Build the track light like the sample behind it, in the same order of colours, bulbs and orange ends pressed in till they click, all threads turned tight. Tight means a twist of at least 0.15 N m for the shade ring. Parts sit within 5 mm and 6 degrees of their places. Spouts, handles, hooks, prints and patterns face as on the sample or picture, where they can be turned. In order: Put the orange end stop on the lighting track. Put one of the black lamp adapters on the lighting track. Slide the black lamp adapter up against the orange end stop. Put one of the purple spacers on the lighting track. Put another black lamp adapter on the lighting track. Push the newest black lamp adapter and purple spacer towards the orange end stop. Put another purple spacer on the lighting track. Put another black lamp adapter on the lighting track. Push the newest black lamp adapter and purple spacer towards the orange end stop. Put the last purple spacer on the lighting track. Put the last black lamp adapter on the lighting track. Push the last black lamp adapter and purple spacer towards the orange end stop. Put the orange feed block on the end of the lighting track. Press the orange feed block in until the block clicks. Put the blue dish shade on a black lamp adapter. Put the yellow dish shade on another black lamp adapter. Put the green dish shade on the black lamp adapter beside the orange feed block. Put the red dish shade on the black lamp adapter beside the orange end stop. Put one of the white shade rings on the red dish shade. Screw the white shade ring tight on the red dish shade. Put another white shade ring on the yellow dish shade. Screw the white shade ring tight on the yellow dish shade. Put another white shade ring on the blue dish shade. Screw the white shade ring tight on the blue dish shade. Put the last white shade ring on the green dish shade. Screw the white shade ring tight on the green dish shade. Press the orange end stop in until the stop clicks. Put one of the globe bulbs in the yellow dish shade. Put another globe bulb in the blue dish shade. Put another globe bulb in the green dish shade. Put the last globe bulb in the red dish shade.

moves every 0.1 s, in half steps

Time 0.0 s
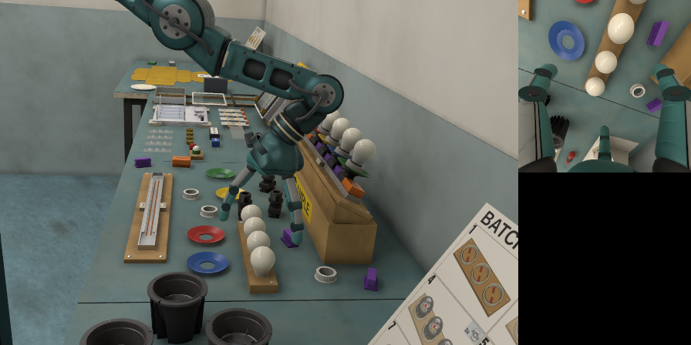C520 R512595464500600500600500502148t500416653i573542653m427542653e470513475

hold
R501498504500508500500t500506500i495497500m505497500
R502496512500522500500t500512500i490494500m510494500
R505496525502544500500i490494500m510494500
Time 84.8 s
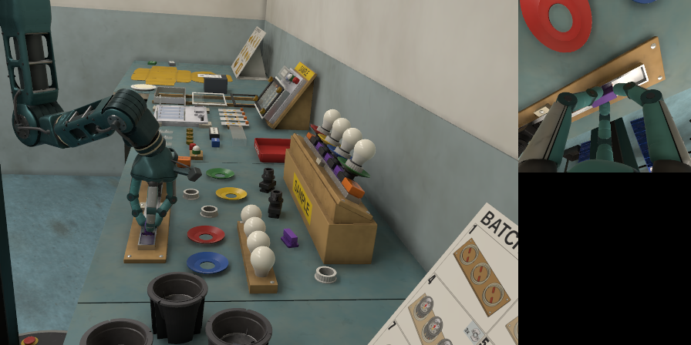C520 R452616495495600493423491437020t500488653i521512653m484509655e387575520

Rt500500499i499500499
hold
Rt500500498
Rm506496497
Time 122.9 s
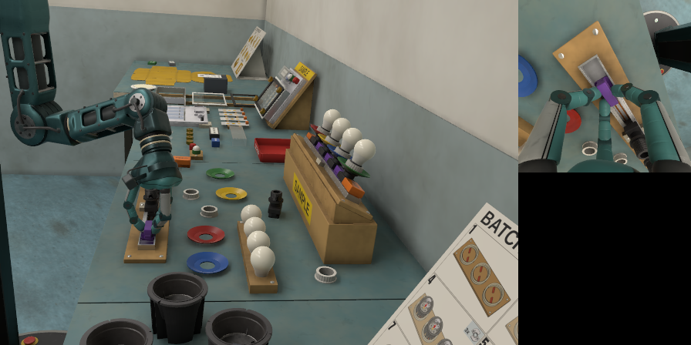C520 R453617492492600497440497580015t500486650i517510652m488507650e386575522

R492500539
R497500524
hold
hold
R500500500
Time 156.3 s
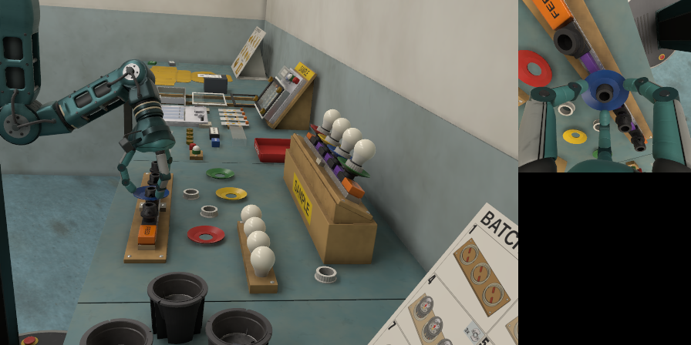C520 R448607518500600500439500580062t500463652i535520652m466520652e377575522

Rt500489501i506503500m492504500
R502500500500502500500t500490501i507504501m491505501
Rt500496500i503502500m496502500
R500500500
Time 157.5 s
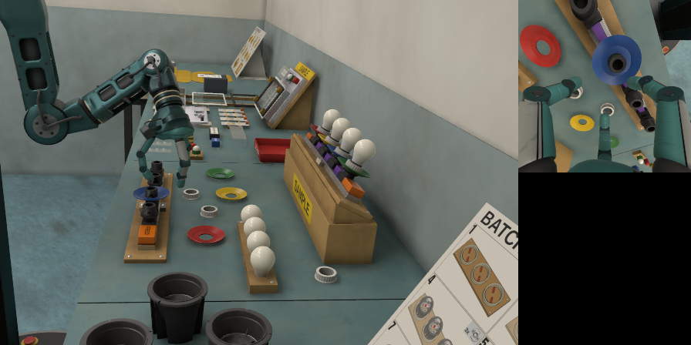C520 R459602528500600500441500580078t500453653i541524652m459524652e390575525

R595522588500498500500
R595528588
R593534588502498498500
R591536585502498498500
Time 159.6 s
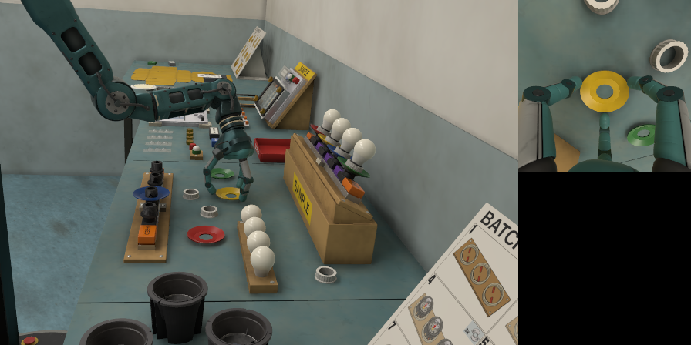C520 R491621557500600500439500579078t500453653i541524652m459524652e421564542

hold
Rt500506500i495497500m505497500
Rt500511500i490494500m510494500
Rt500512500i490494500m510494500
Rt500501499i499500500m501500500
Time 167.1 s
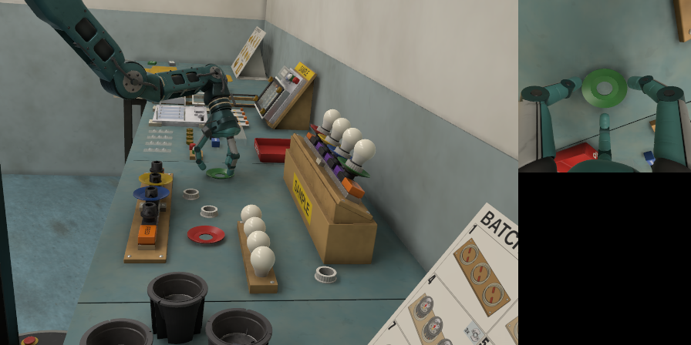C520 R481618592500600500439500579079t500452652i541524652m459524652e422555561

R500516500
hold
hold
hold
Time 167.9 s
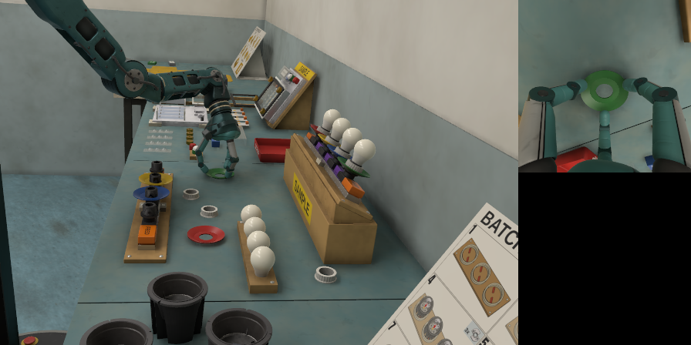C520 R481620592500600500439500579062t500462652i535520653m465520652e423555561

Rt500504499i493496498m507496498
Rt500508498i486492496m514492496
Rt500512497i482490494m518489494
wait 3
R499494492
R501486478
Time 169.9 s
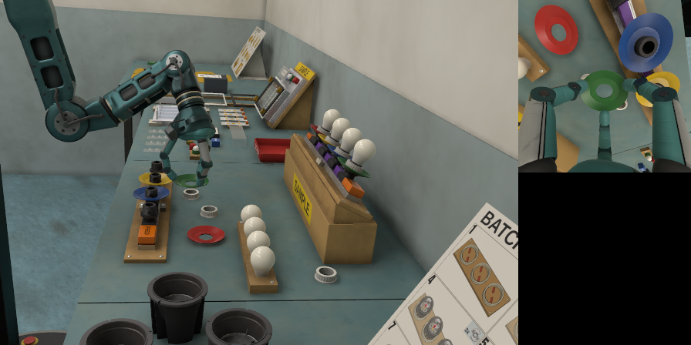C520 R467601525500600500439500579062t500462652i534520652m465520652e399574527

R441476389
R441480391
R447492404
R456504423
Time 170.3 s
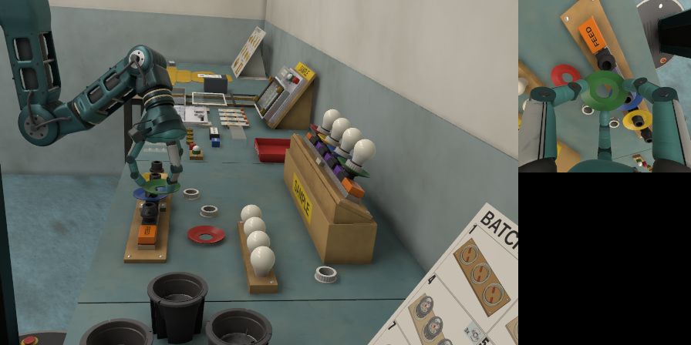C520 R454597502500600500439499579062t500462652i534520652m465520652e388575522

R474512452
R489514478
hold
hold
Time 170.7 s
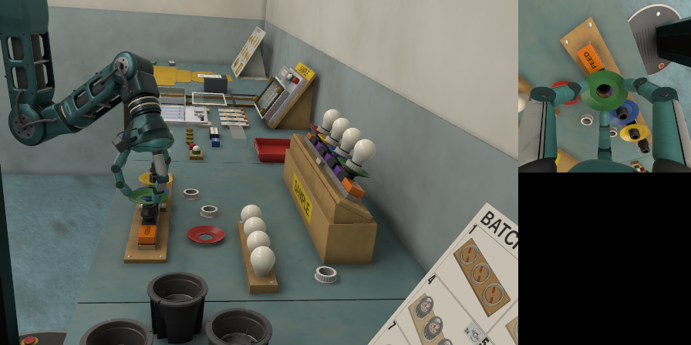C520 R450599496499600500439500579062t500462652i534520652m465520652e384575523

R500500500
hold
hold
hold
R502510500500502498500
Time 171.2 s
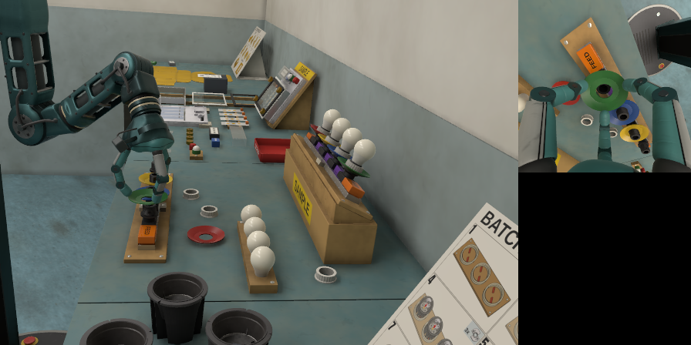C520 R450600496500600500439500579062t500462652i534520652m465520652e384575523

R504518501
R502522500
R500524500
R500524500
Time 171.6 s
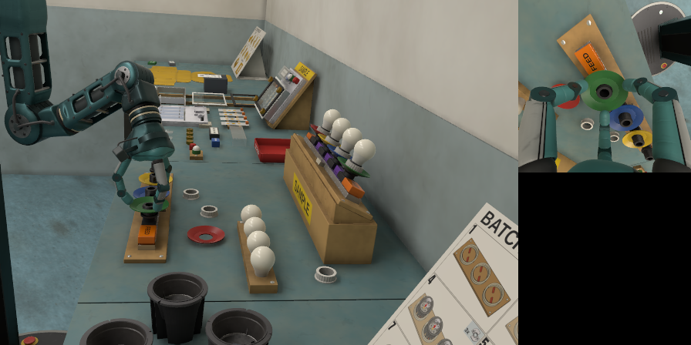C520 R451605496500600500440500580062t500462652i534520652m465520652e382575523

R500522500
hold
R500504500
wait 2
Rt500510497i484491495m516491495
Rt500502499i493496498m507496498
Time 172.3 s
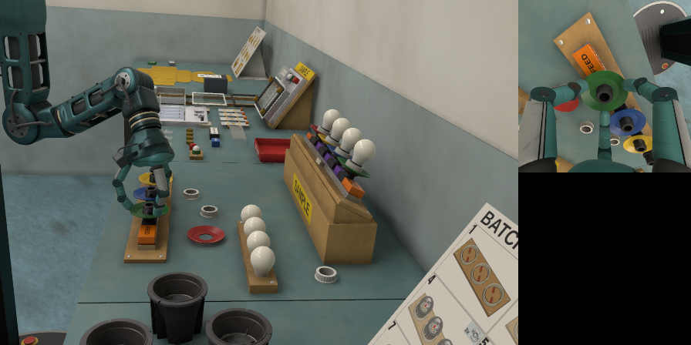C520 R451607496500600500440500580062t500462652i534520652m465520652e381575523

Rt500493500i503502500m497501500
R500500500500502500500t500490500i507504500m494504500
Rt500490501i508505500m492504500
Rt500495500i506503500m495503500
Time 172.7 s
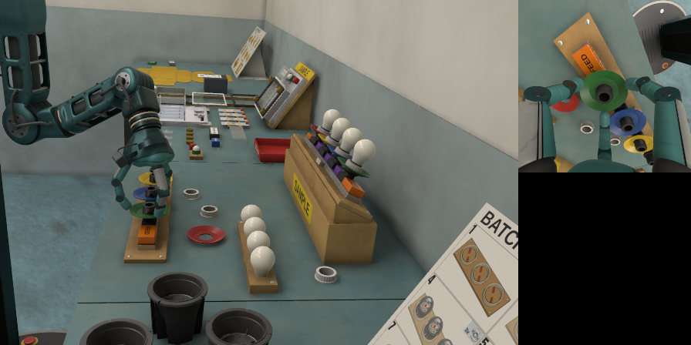C520 R451607496500600500440500580074t500454652i539523652m461522652e381575523

Rt500499500i502501500
R500500500500502500500
hold
R500498500
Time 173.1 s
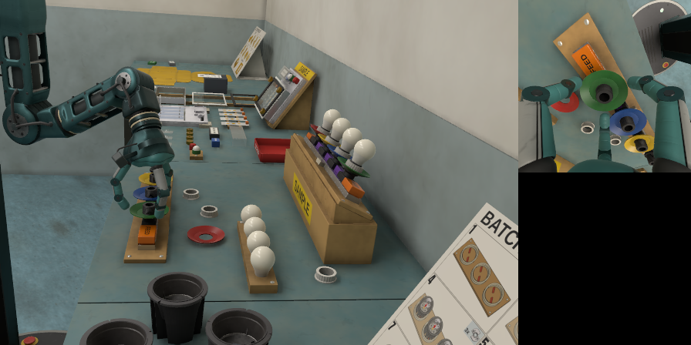C520 R451607496500600500441500581078t500453652i541524652m459524652e381575523

R500484500
R506470501
R526466502500492500500
R550472505500484500500
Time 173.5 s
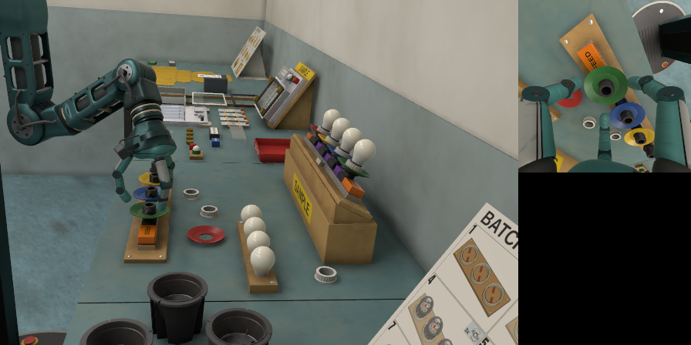C520 R453602496500600500439501580078t500453652i541524652m459524652e385575522

R582486507500474500500
R604504508500466500500
R604530508500464500500
R590552508500466500500
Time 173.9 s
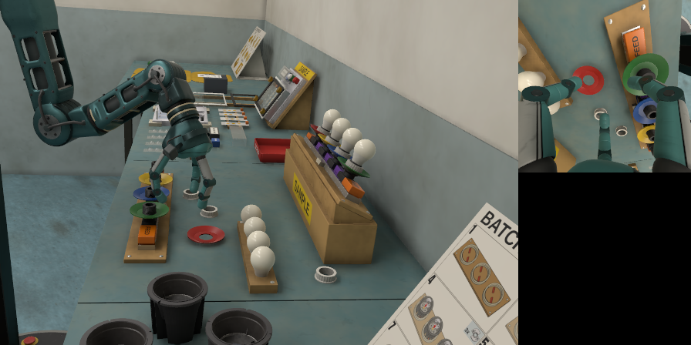C520 R472603497500600500423500564078t500453652i541524652m459524652e400573520

R558566506500470498500
R530566502500478498500
R510550501500488498500
R502530500
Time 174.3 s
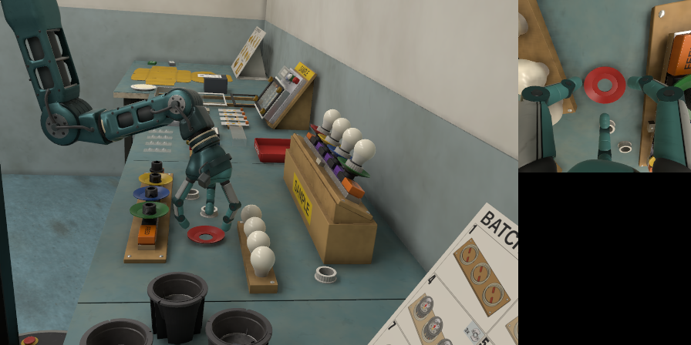C520 R481615498500600500414500551078t500453652i541524652m459524652e403573519

R500514500
hold
hold
hold
hold
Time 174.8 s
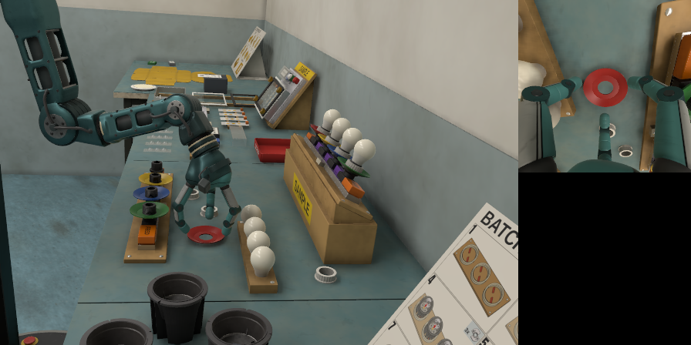C520 R481617498500600500414500550078t500453652i541524652m459524652e402573519

R498508500
R498516500500498500500
R498518500
R500516502
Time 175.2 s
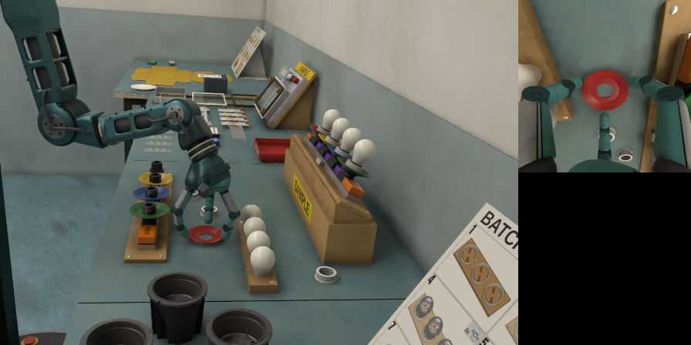C520 R481620498500600500413500550078t500453652i541524652m459524652e401573519

R500510502
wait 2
Rt500502500i498499500m502499500
Rt500508500i493496500m507496500
Rt500512500i490494500m510494500
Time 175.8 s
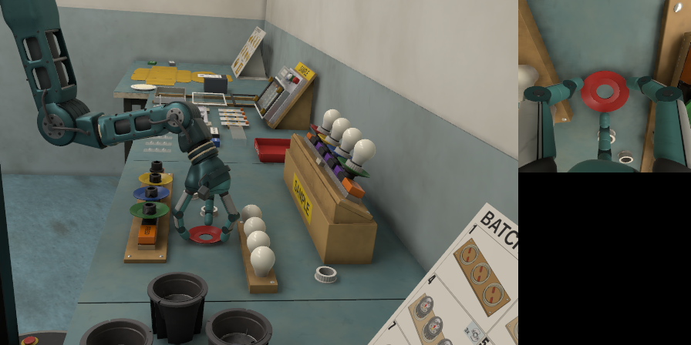C520 R481621498500600500413500550070t500457652i538522652m462522652e401573519

Rt500512500i490494500m510494500
Rt500503499i495497499m505497499
Rt500505499i490494498m509495498
Rt500505498i489494497m510494497
Rt500507499i488493497m512493497
Rt500507498i487493496m513493496
Rt500508498i486492496m514492496
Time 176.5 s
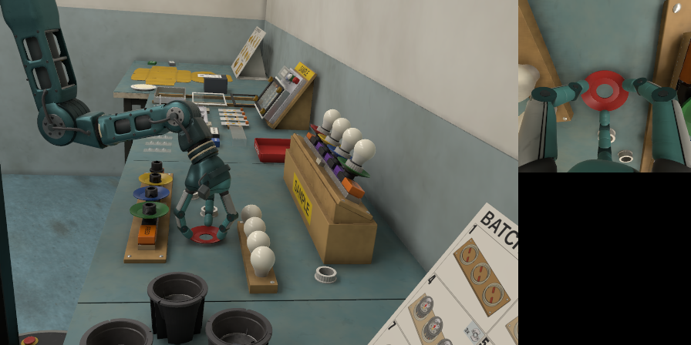C520 R481620498500600500413501550060t500464652i534520652m466520652e401573519

Rt500509498i485491496m515491496
R498502500t500510497i484491495m516491495
R498490502t500511497i482490495m517490495
R499474510t500512497i482489494m518489494
R494456540500498500500
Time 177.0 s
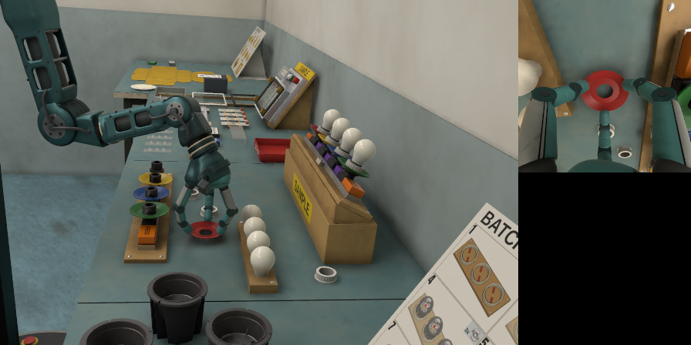C520 R480617500500600500413500550060t500464652i534520653m466520652e401573520

R488448573500496500500
R481450604500494500500
R475456620500494500500
R459462621502494502500
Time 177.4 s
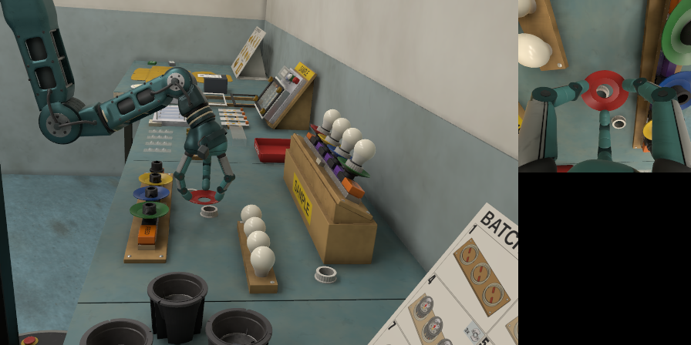C520 R476606522501600499411501546060t500464652i534520653m466520652e399574524

R441466617502492502500
R426468609502492502500
R413468601502494500500
R404472594502494500500
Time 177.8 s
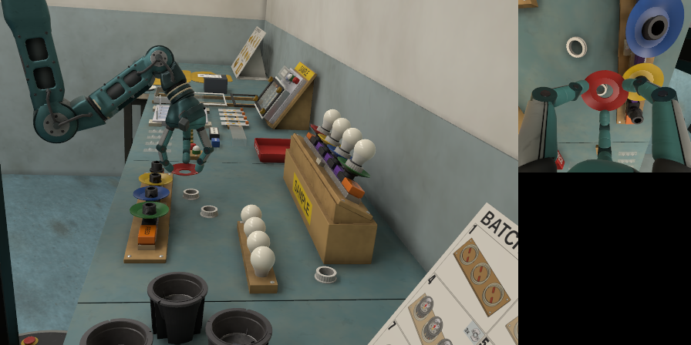C520 R460599545501600500409501542060t500464652i534520653m466520652e393575527

R401478589500492502500
R410492578
R427504562502496502500
R454512538
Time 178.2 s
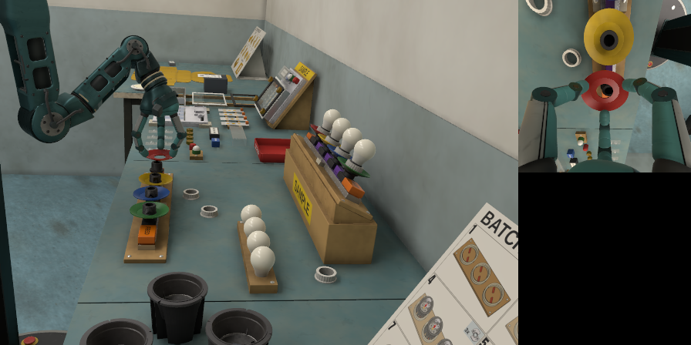C520 R443598560501600500407501538060t500464652i534520653m466520652e387575527

R479516517
hold
R500504502
R500500500
hold
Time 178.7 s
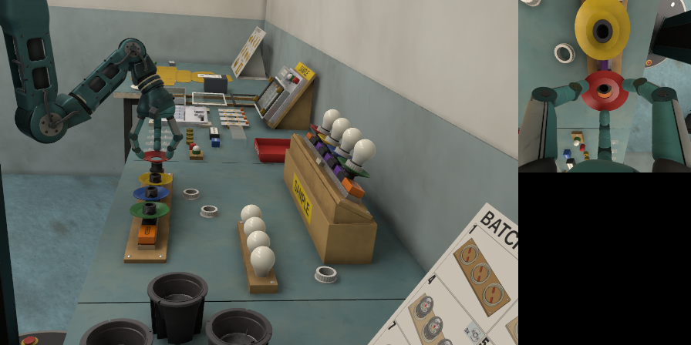C520 R442600561500600500407500538060t500464652i534520653m466520652e386575526

hold
R502508500500500502500
R504516501
R502520500
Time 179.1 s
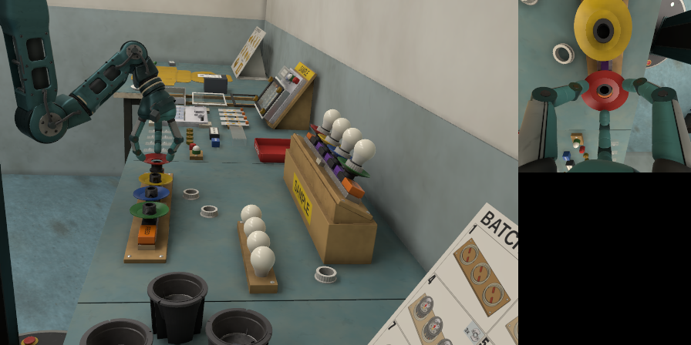C520 R442602561499600500407499538060t500464652i534520653m466520652e386575526

R500522500
R500522500
R500520498
R500512498
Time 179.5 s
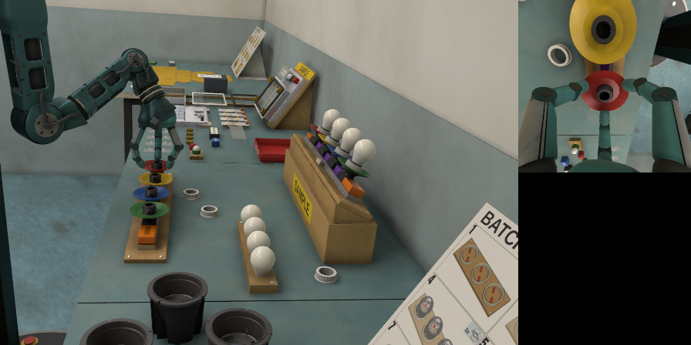C520 R442607561499600500407499538060t500464652i534520653m466520652e384575525

R500504500
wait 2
Rt500510497i484491495m516491495
Rt500503499i492495498m508495498
R500500500498502500500t500495500i501501500m499501500
Rt500492500i504502500m496503500
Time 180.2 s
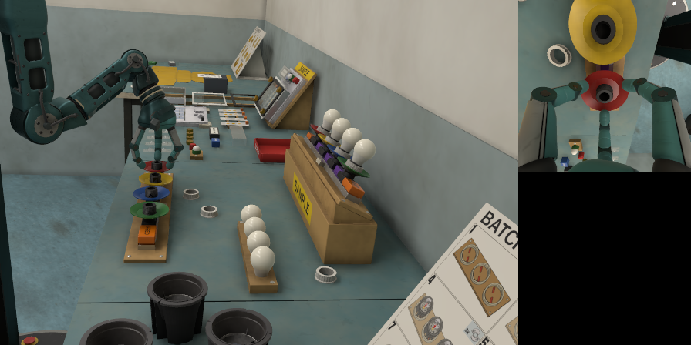C520 R442607561500600500408500538060t500463652i534519653m466519652e384575525

R500500500500502500500t500491500i506503500m494503500
Rt500495500i505503500
Ri502501500m498501500
hold
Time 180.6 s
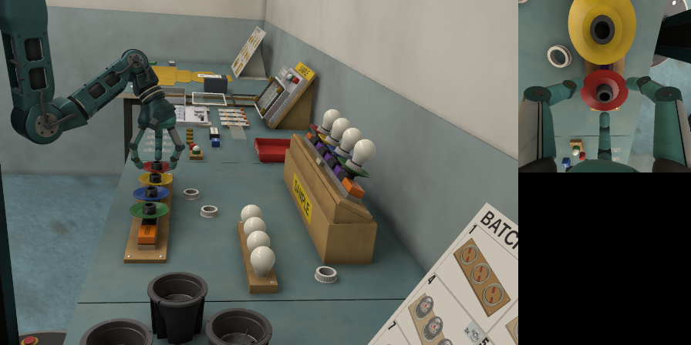C520 R442607561500600500408500539073t500455652i539522653m461522652e384575525

R500500500500502500500
R500496500
R500482502
R505464507
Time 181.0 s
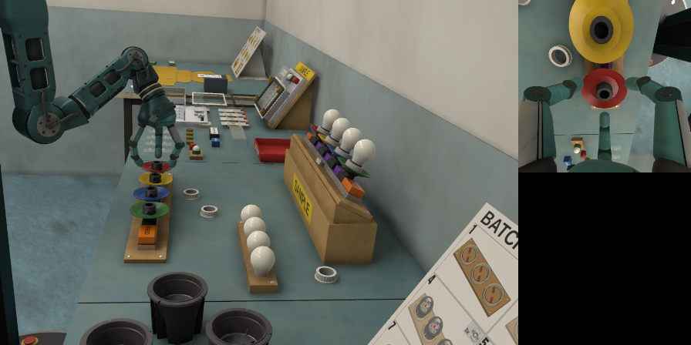C520 R442604562500600500408500540073t500455652i538522653m461522652e385575525

R525450524500494500500
R548444547500488500500
R567444568500482500500
R582446580500478500500
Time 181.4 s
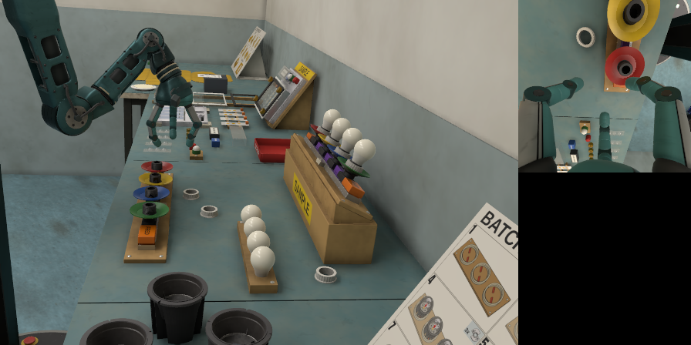C520 R453593572500600500405500531073t500455652i538522653m461522652e396573537

R587448585500476500500
R587450587500476500500
R587452587500474500500
R587452587502474498500
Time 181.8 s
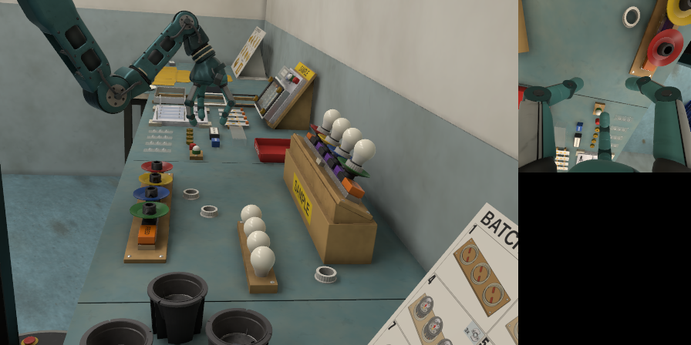C520 R472582590499600499401499513073t500455652i538522653m461522652e414563554

R587452587502476498500
R587454587502476498500
R589454587502474498500
R585454585502476498500
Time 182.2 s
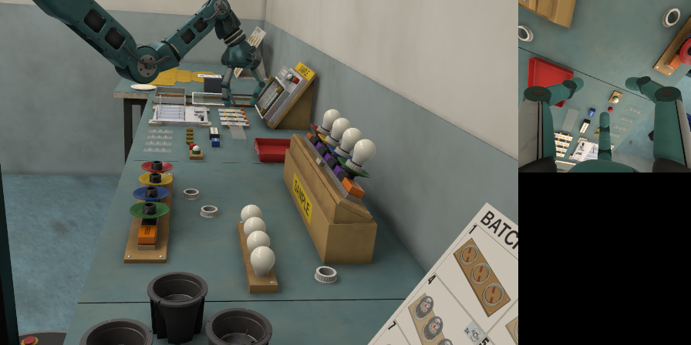C520 R491572608499600499400499494073t500455652i538522653m461522652e429547567

R574460575502482498500
R560468563502488498500
R541480542502494498500
R521490521
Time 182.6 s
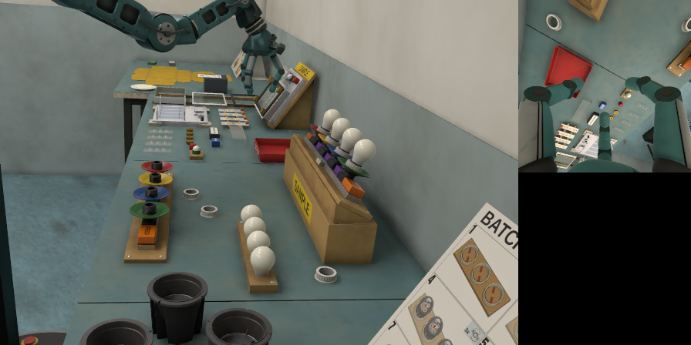C520 R503566620499600499401499487072t500455652i538522653m461522652e439528575

R507498507
hold
hold
hold
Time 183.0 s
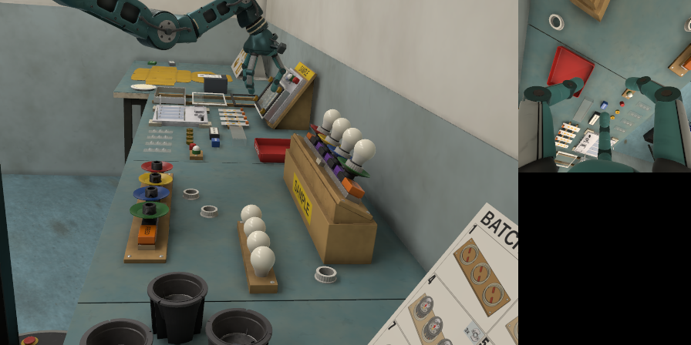C520 R503566620500600500401500487072t500455652i538522653m461522652e439527575

B501500500
B508500500
B521500500
B535500500
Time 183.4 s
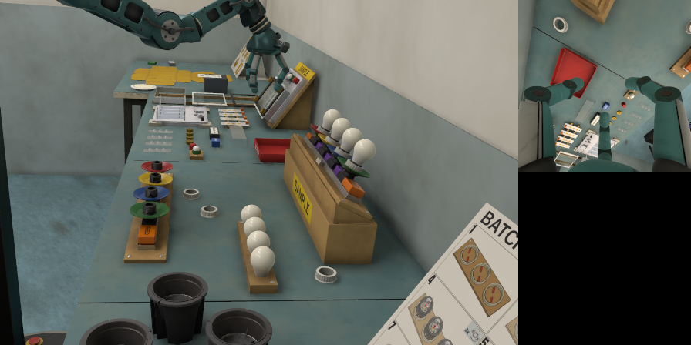C520 R507565620501600500401501487072t500455652i538522653m461522652e443527575

B547500499
R512506500 B556500499
B561500499
B561500499
